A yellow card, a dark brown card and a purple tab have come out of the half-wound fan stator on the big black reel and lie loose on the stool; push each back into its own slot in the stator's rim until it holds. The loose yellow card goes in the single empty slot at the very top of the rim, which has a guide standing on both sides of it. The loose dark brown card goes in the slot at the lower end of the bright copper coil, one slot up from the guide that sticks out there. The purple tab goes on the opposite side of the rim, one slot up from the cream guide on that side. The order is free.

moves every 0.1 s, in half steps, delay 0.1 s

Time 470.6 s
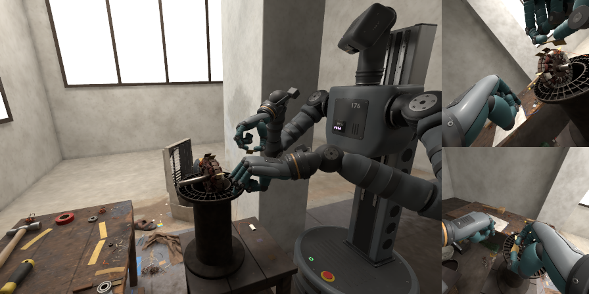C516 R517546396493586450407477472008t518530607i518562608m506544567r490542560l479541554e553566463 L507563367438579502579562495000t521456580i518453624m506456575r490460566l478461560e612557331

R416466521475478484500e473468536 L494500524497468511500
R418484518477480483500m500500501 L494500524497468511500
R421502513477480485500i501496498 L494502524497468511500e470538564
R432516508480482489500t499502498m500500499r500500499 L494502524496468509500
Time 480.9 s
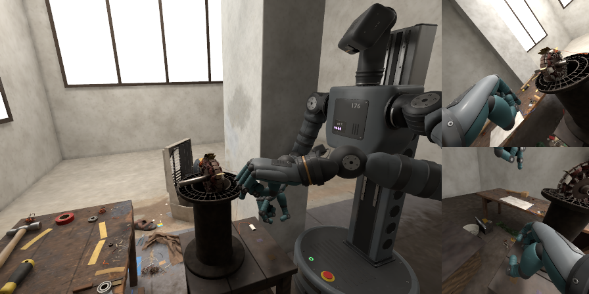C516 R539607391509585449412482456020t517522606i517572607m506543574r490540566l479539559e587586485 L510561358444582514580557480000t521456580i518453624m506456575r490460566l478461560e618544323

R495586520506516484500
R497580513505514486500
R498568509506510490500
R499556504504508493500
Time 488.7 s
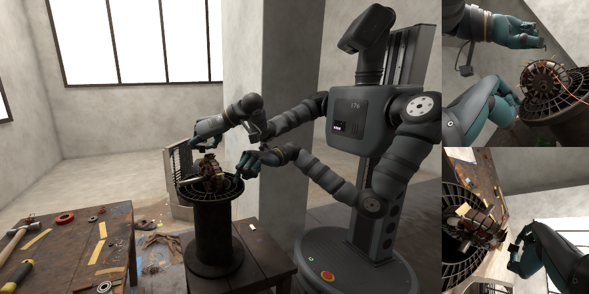C516 R482550416467574558408490461009t518530607i518562609m506544564r490542558l478541552e542545452 L509567392438565457554576537000t521456580i518453624m506456575r490460566l478461560e598579378

Rm500500502r500500501 L500498500
R502500499m500500503r500500502l501499502
hold
hold
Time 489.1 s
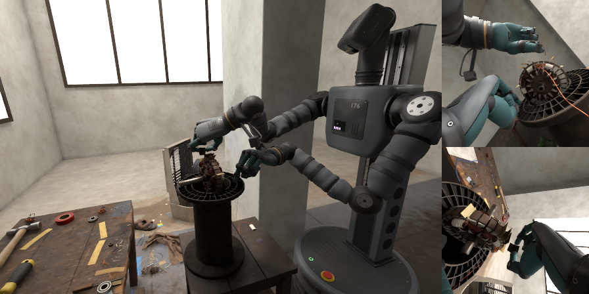C516 R482551415467574559409490461009t518530607i518563609m506544566r490542559l478541553e542545452 L509567393438564455552577538000t521456580i518453624m506456575r490460566l478461560e597579379

hold
L501500498
hold
hold
R506500498496498499500
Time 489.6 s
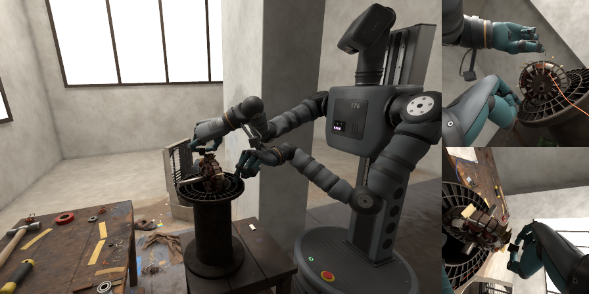C516 R482551415467574559409490461009t518530607i518563609m506544567r490542560l479540554e542545452 L509567393438564455552577538000t521456580i518453624m506456575r490460566l478461560e597579379

R509502494492494500500
R507506494
R505508495
hold
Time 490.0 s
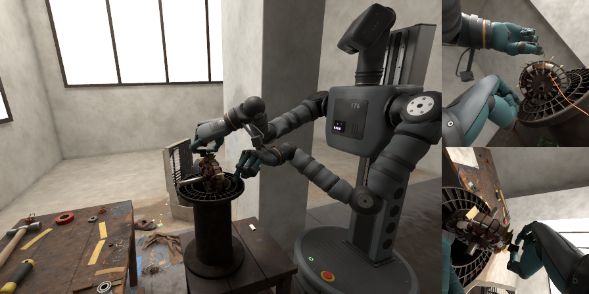C516 R483552414465576555410489459009t518530607i518563609m506544567r490542560l479540554e543547453 L509567393438564455552577538000t521456580i518453624m506456575r490460566l478461560e597579379

hold
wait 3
R504498499
hold
hold
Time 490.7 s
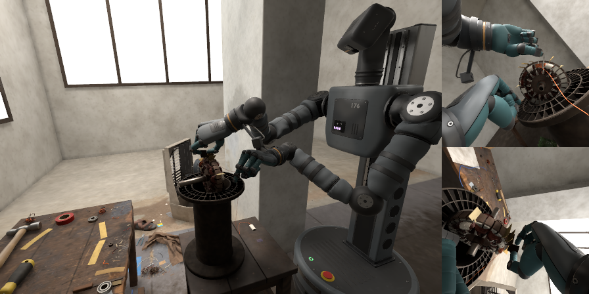C516 R483553413465576555410489459009t518530607i518563609m506544567r490542560l479540554e543547452 L509567393438564455552577538000t521456580i518453624m506456575r490460566l478461560e597579379

hold
R502500499
hold
R502502499
R502502499
R503502497
R503502497
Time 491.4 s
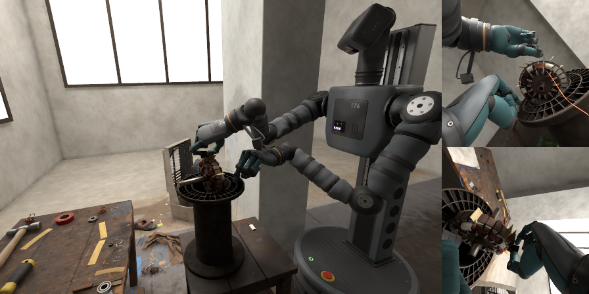C516 R483553413465576555410489459009t518530607i518563609m506544567r490542560l479540554e543547452 L509567393438564455552577538000t521456580i518453624m506456575r490460566l478461560e597579379

hold
R504500499
R504500499t499501499i501495497
R502500499
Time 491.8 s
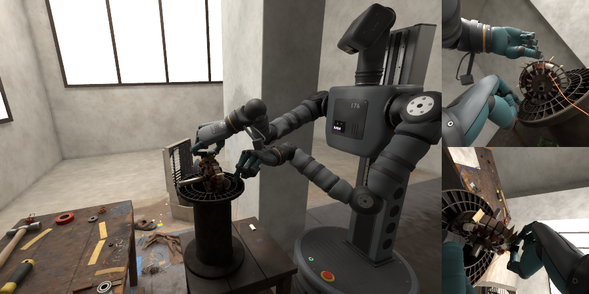C516 R484554412465576555410489459009t518530607i518563609m506544567r490542560l479540554e543547452 L509567393438564455552577538000t521456580i518453624m506456575r490460566l478461560e597579379

hold
hold
R502500499
R504500499
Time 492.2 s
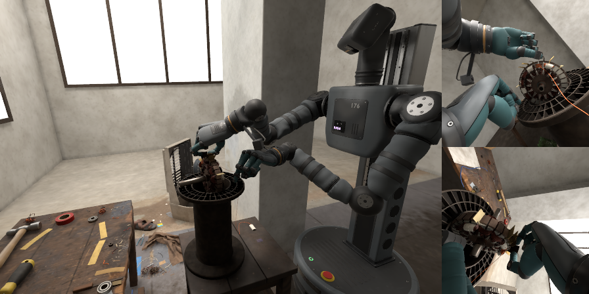C516 R483554412465576555410489459009t518529607i518562608m506544567r490542560l479540554e543547452 L509567393438564455552577538000t521456580i518453624m506456575r490460566l478461560e597579379

R504502499
R503502497
hold
Ri500497499
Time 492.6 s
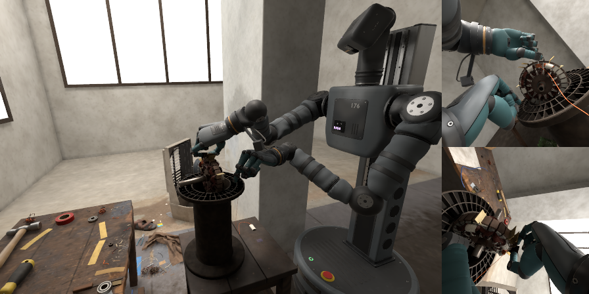C516 R484554412465576555410489459009t518529607i518562608m506544567r490542560l479540554e544548452 L509567393438564455552577538000t521456580i518453624m506456575r490460566l478461560e597579379

Rt500501500i500499500
Rt500499500i500501500
Rt500498500
Rt500497500i500502500
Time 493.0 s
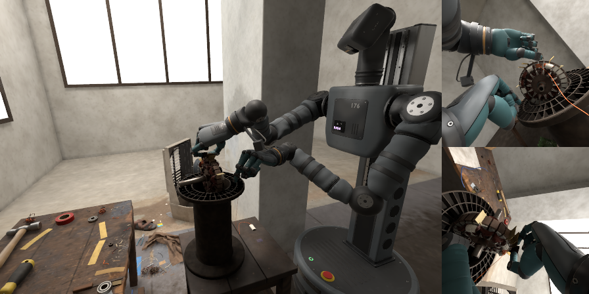C516 R484554412465576555410489459009t517529607i518563608m506544567r490542560l479540554e544548452 L509567393438564455552577538000t521456580i518453624m506456575r490460566l478461560e597579379

Rt499494500i499507500m500500503r500500502l500500502
Rt500496500m500499505
Rm500500505
Rt500500499r500500502l500500502
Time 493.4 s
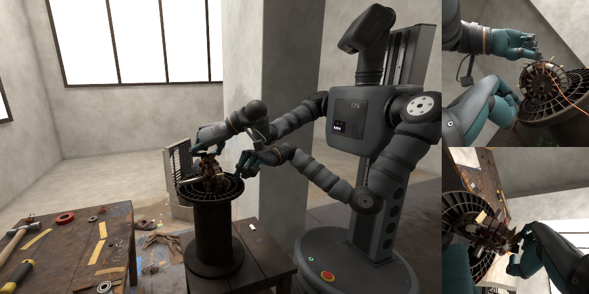C516 R484554412465576555410489459018t517523607i517569608m506543571r490542562l478540556e544548452 L509567393438564455552577538000t521456580i518453624m506456575r490460566l478461560e597579379

Rm500500502
Rr500500502l500500502
hold
Rr500499501
Rr500499501
Rl501499501
Rr500499501 L505500496500502500500
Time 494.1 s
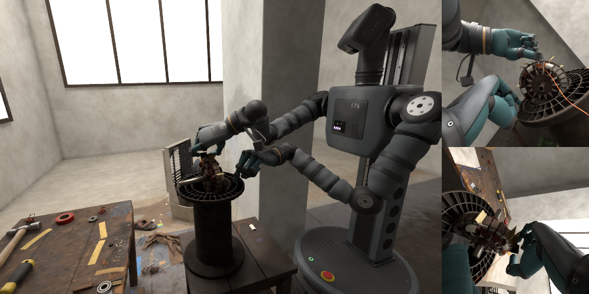C516 R484554412465576555410489459018t517524606i517570608m506543574r490541565l478540558e544548452 L509567393438564455552577538000t521456580i518453624m506456575r490460566l478461560e597579379

L517502479501512496500
L528504457502524493500
L535506445502532491500
R502498499 L538506440501534489500e562490392
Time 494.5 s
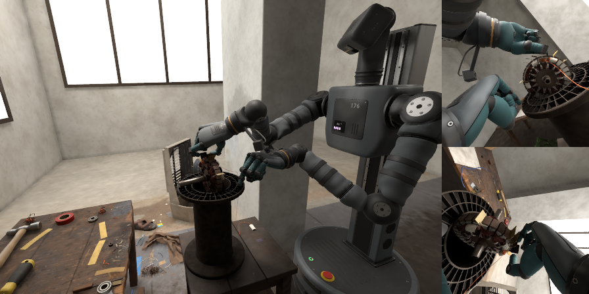C516 R484554412465576555410489459018t517524606i517570608m506543574r490540566l479539559e544548452 L513568387435567464559574532000t521456580i518453624m506456575r490460566l478461560e602580371

R502492501 L538506440501534489500e563474388
R502484501 L533504439502534491500e567458389
R502478501 L526500437503536489500
R502476501e492480500 L519494439503532489500
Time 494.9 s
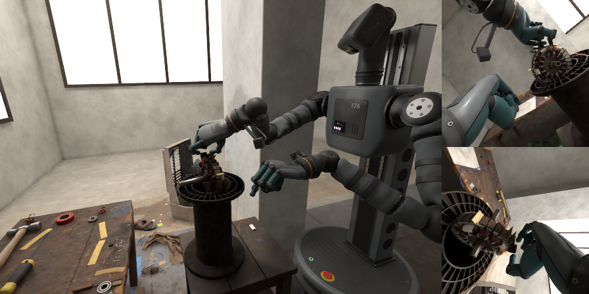C516 R484552412465576555410489459018t517524606i517570608m506543574r490540566l479539559e543547451 L520569374434573482571569515000t521456580i518453624m506456575r490460566l478461560e616575347

R501484502e486474510 L512494461500518494500
Re484470517 L505498488499506498500
Re483468521
Re483464521
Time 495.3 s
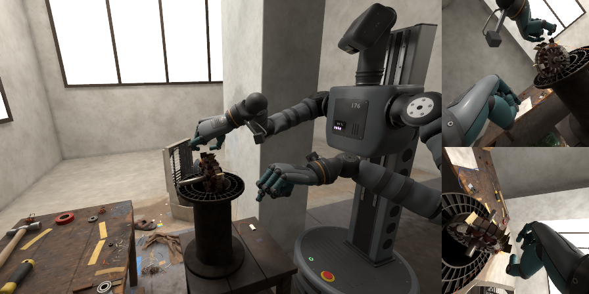C516 R484549412465576555410489459018t517524606i517570608m506543574r490540566l479539559e541542453 L522568368435575491575566506000t521456580i518453624m506456575r490460566l478461560e624565334

Re486464516
R515492502498498501500t500498500i500502499e490474515 L494492487501510498500
R534482501496496501500 L486484462502524491500
R553482496491492505500 L476474449501532489500
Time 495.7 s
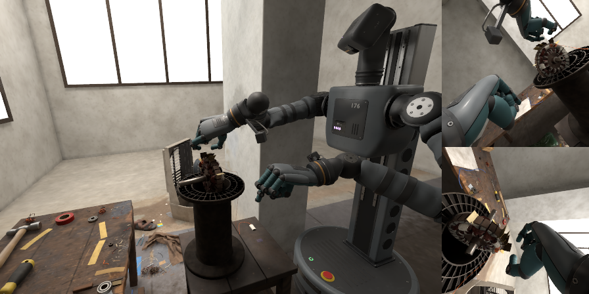C516 R486548412464576555410488458019t517523606i517571608m506543574r490540566l479539559e538535458 L521568366436577495577564502000t521456580i518453624m506456575r490460566l478461560e625563332

R570492491488488508500 L470468450502534491500
R581508486484484509500 L468468459502530491500
R587520478480480510500 L473472468502526491500
R590530472480478512500 L479478477503518495500e479438485
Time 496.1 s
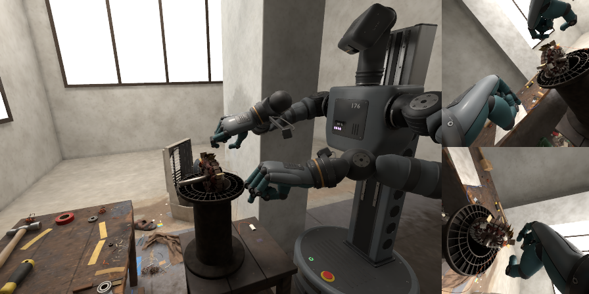C516 R501548408454579542416478450021t517522606i517572607m506543574r490540566l479539559e538539461 L515562356443581510580558484000t521456580i518453624m506456575r490460566l478461560e624544322

R590536465480478512500 L491486488
R588546464478478512500e519546503 L499494498
R582558467478478512500
R571572479484484511500
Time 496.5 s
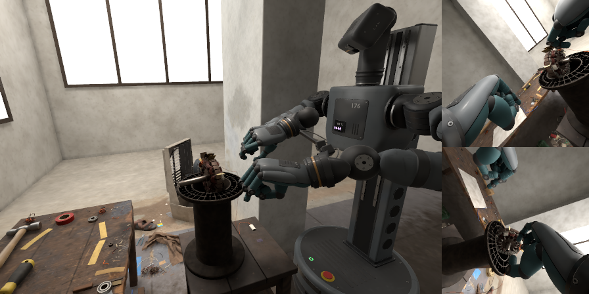C516 R520557400441578520429461442021t517522606i517572607m506543574r490540566l479539559e542549463 L513560353444582514579557480000t521456580i518453624m506456575r490460566l478461560e622535320

R556584493499498502500
R539592508514510496500
R522596521523518494500e537546490
R511598532525522493500e547556498
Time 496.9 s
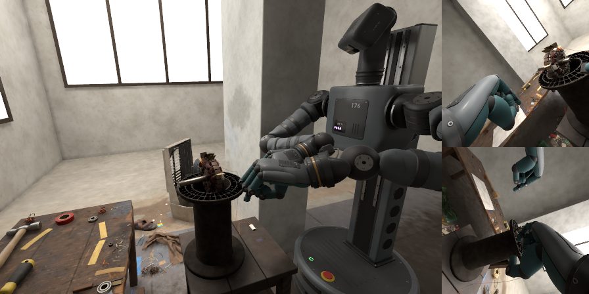C516 R531576399440577522429462441021t517522606i517572607m506543574r490540566l479539559e548560462 L513560353444582514580557480000t521456580i518453624m506456575r490460566l478461560e622535320

R502596539526524491500e549554503
R499596542526522491500e540542504
R496596540527522493500
R496596538527524493500
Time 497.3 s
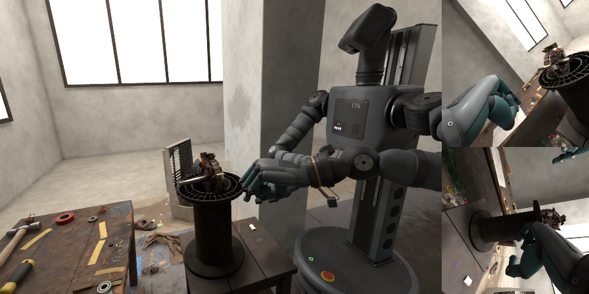C516 R532598408451573548417478448021t517522606i517572607m506543574r490540566l479539559e558571463 L513560353444582514580557481000t521456580i518453624m506456575r490460566l478461560e622536320

R495596535526524491500
R495594528525522491500
R498590521523520494500
R497580513521516494500e526500451
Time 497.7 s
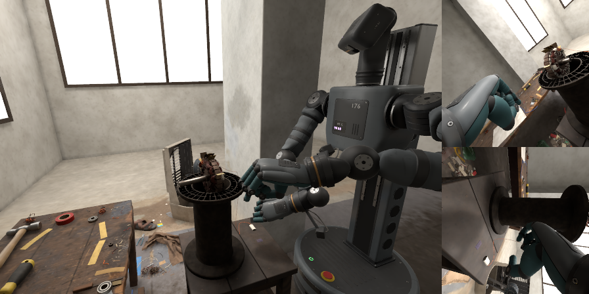C516 R531619416466563569408493461021t517522606i517572607m506543574r490540566l479539559e565576459 L513560353444582514580557480000t521456580i518453624m506456575r490460566l478461560e621536320

R497568505515514494500e523492446
R497554503509510495500e524494450
R501544504506504498500e520498468
R501528502e514500482
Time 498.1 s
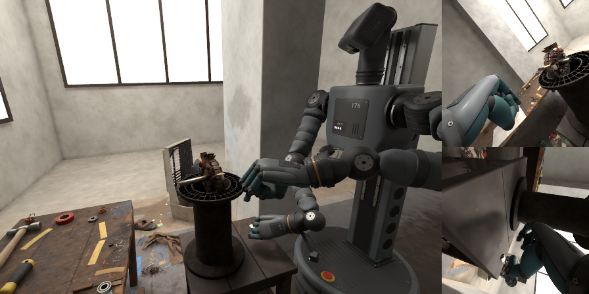C516 R531634417475555579405500470021t517522606i517572607m506543574r490540566l479539559e572576447 L513560353444582514580557481000t521456580i518453624m506456575r490460566l478461560e622536320

hold
R501500502
hold
hold
